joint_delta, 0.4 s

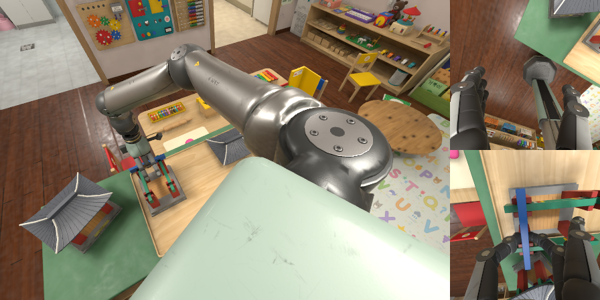R joints 85 25 -116 63 -64 11 -25, 615 -236 153, -5 2 -100, -91 41 5, 5, tips 0 -13 144, 23 83 143, 0 10 146, -23 77 145. L joints -28 133 38 132 -64 27 -107, 405 270 443, 0 0 -100, 0 -100 0, 126, tips 0 76 145, 23 -74 147, 0 -74 147, -23 -74 147. Torso joints 876. Base. Head -55 53. Camera 98 -60 833, 34 -49 -80, -82 -57 0

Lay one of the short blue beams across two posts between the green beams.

R490495498488508500496495t500521489i500505497m500465478r500501500 B500500500
